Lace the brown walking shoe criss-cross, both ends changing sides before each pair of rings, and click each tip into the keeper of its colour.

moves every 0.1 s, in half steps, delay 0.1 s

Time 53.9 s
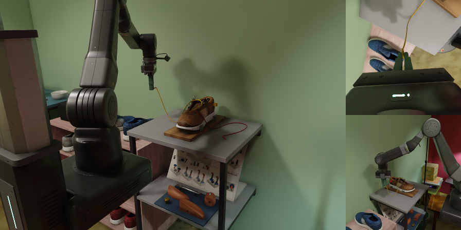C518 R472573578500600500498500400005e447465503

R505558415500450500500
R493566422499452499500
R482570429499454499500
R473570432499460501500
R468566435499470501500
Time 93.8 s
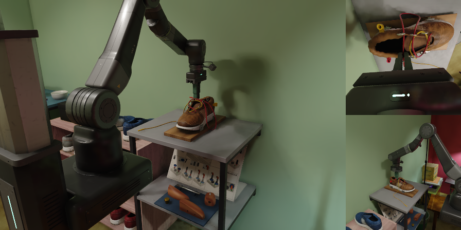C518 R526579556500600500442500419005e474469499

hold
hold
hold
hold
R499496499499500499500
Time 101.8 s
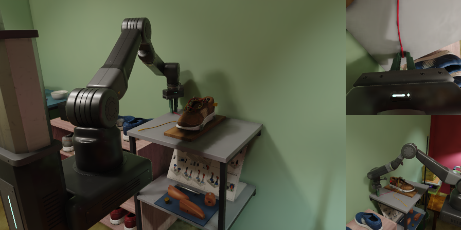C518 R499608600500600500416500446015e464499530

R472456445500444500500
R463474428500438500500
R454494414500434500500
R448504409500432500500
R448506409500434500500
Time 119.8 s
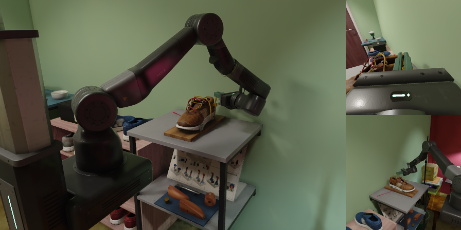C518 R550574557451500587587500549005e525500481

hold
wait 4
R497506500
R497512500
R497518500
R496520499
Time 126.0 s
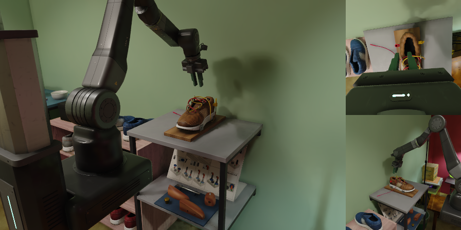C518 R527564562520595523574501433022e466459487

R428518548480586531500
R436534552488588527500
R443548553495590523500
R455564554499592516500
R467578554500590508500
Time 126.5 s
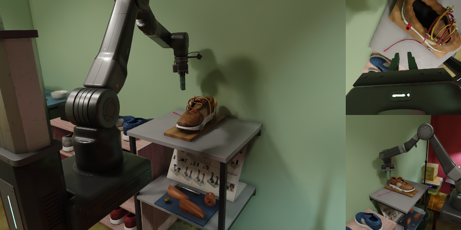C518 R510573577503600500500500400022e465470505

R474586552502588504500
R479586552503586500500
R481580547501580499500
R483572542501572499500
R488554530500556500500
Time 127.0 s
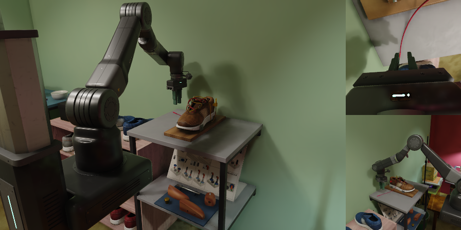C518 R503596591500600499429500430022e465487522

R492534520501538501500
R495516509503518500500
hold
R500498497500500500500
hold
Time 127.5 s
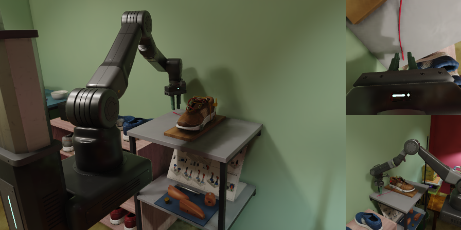C518 R502603595500600500414500449022e465494527

hold
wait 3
R503496497
hold
hold
R500498497
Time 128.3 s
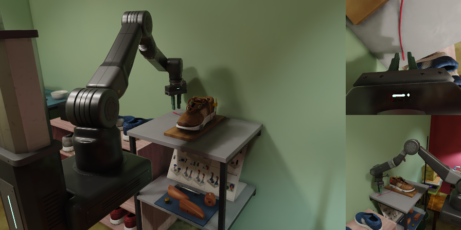C518 R502603595500600500414500449022e465494527

hold
R500500497
R500512500500496500500
R501528501500492500500
R503534503501492499500
R501530501501496499478
R499516499
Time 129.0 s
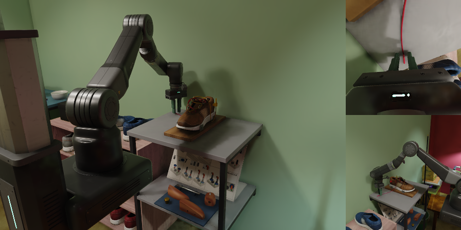C518 R503609596500600500416500445022e466497529

hold
hold
R501498499
hold
hold
R500482497499492499500
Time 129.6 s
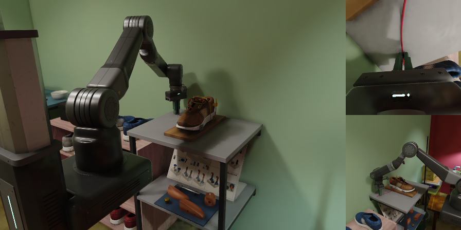C518 R503610596500600500416500445005e466498529

R501462496493482496500
R508440486481474485500
R514426473471466473500
R522422458459464456500
R530428446450466443500
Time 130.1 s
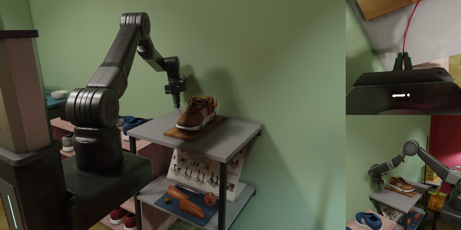C518 R504599593512599488429501430005e462494528

R537434445449466434500
R540434447453468430500
R546438450459468427500
R551446454463466425500
R559460459469466425500
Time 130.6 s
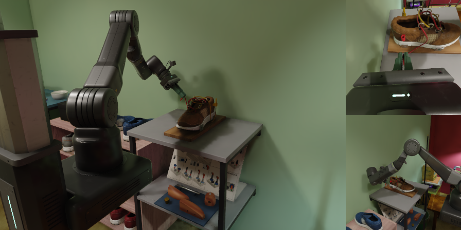C518 R515580580571561464454501411005e452492529

R562472465474468427500
R551484474482472440500
R536494482490480458500
R521498489495488479500
R508500494498496493500
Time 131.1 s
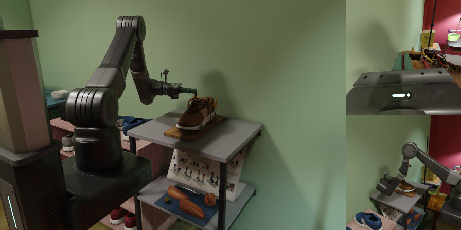C518 R528574572598503480480500402005e459499532

hold
hold
hold
R500498497
hold
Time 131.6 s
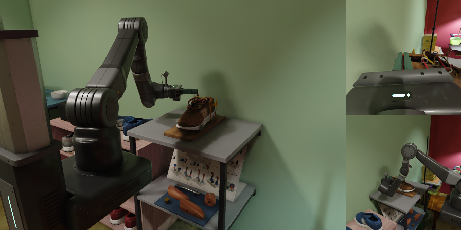C518 R529574572598500482482500402005e461500532

hold
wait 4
R500504497
R500512497
R500518497
R500520497
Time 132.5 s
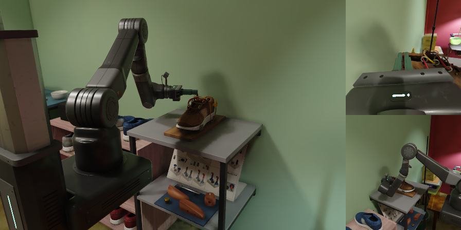C518 R529575572598500482482500402005e461500532

R500512497
hold
hold
R501504499
R501510499
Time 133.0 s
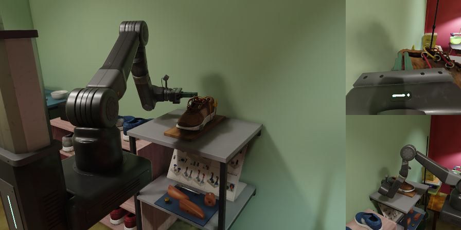C518 R529578571598500482482500402005e461502533

R500514497
R501514496
hold
R503514497
hold
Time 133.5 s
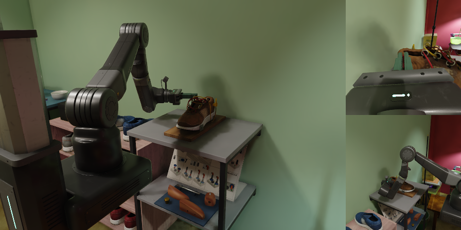C518 R529579572598498482482501402005e461505534

hold
hold
R503506497
R503498497
hold
R501496496
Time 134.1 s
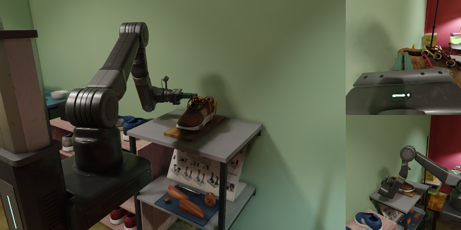C518 R529579572598500481481500402005e461504534

hold
hold
hold
R501498496
R501500496499500499511
hold
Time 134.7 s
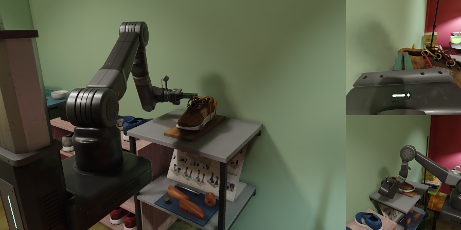C518 R529579572598500482482500402005e461503534

R501500496500500500500
hold
R497498500
R479496502
R461496504
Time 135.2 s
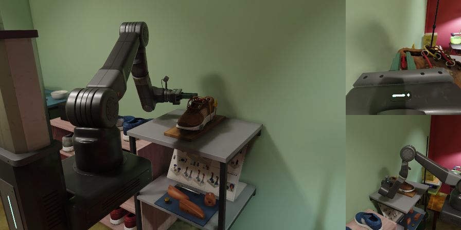C518 R528579572598500482482500402016e461503534

R456496506
R465496506
R480496501
hold
hold
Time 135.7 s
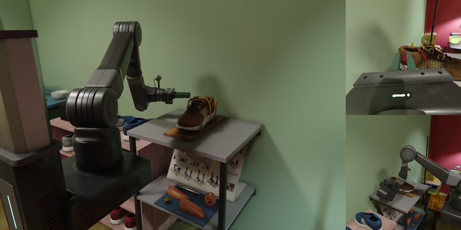C518 R520578573598500482482500402016e454503535

hold
hold
R493486496505504521540
R481472494510510545540
R467454491515514566540
R459450492520514578540
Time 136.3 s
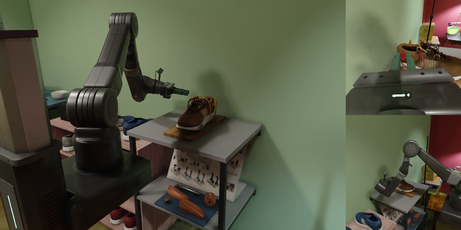C518 R517575572595523478477500403026e452495530

R454446493524514580523
R455450496523514576500
R463460499518510557500
R474472498513508539500
R489486498508504521500
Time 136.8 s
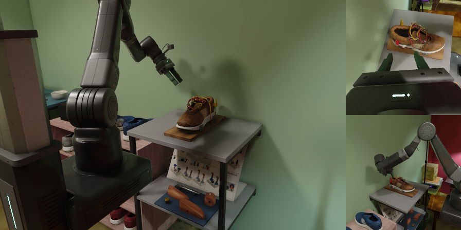C518 R506562572559578479466500406060e449471510

R497494497502502507500
hold
hold
hold
hold
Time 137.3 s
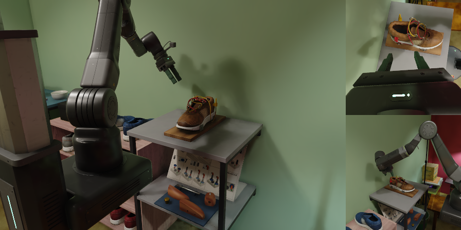C518 R505561572554582480465500406060e449469507

hold
hold
hold
hold
hold
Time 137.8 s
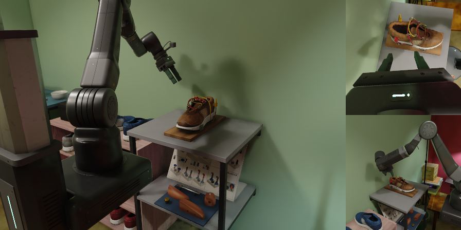C518 R505561572554582480465500406060e449469507

done
